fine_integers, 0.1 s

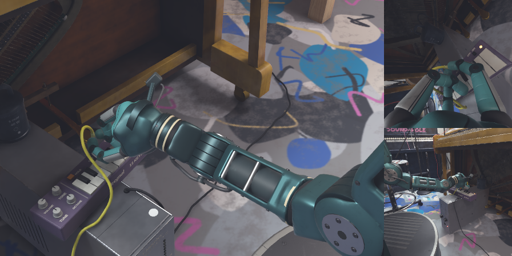R 445 -385 386, 71 -47 -53, -41 33 -85, 17, tips 0 29 104, 7 4 148, -12 7 151. Camera 353 224 979, -10 -71 -69, -99 12 1
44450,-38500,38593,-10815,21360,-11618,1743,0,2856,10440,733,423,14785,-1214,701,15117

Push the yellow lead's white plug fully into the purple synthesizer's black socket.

44242,-38573,37983,-10826,21387,-11610,269,0,2863,10430,-737,-459,13735,365,-187,14146
